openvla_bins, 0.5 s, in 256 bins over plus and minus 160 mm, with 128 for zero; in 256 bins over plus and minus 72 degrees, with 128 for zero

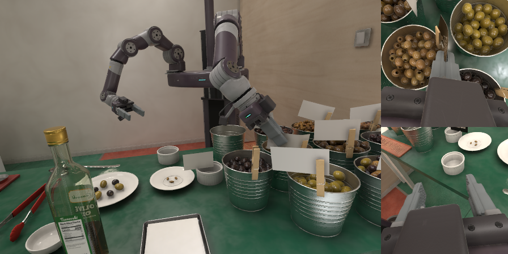R -257 -57 970, 76 45 -48, -63 28 -73, 68. L 237 32 547, 66 75 1, -50 45 -74, 4. Camera 376, -7 -95 -29

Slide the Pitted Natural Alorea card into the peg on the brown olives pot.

128 128 128 128 128 128 184 128 128 128 128 128 128 0
